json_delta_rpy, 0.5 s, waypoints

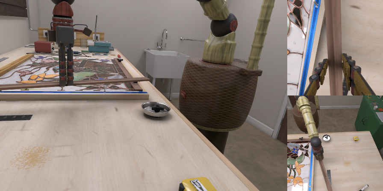R 786 218 1012, 0 0 -100, -28 96 0, 37. Camera 701 966 1209, -26 -91 -32, -97 24 9

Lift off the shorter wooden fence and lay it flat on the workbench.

{"arm": {"position": {"x": -80.1, "y": 185.1, "z": -6.4}, "rotation": {"roll": 0.5, "pitch": 0.4, "yaw": 31.1}, "grip": 0.21}}
